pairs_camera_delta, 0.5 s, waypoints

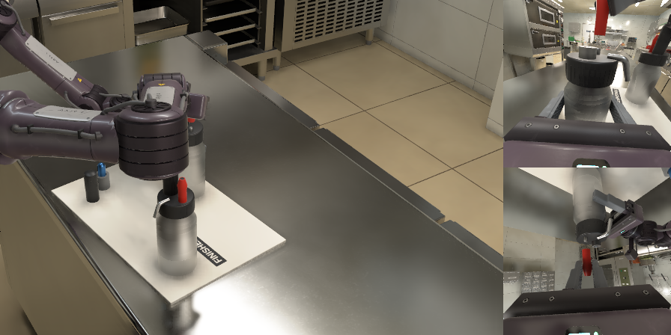R -129 -123 1553, 15 0 99, -98 -14 15, 17. L -142 -26 1655, 76 49 -42, -63 41 -66, 77. Base. Camera 1890, 4 -83 -56

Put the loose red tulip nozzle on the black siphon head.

R: position x=-1 y=+4 z=+3 rotation rx=+0.1 ry=-0.1 rz=+0.0 grip=-5 | L: position x=+1 y=+1 z=+0 rotation rx=+0.1 ry=+0.0 rz=-0.1 grip=-10 | base forward=+0 left=+0 turn_left=+0.0
